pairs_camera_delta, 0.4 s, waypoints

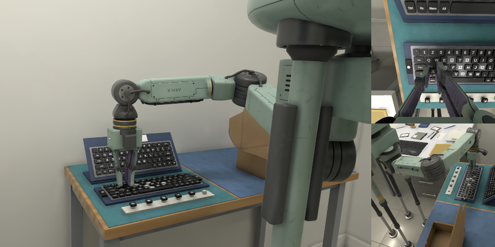R -173 157 885, -4 98 17, 86 -6 52, 15. Camera 352, 5 -98 -17

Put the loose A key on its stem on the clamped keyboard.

position x=-7 y=+11 z=+2 rotation rx=+0.1 ry=-0.1 rz=+0.5 grip=-6
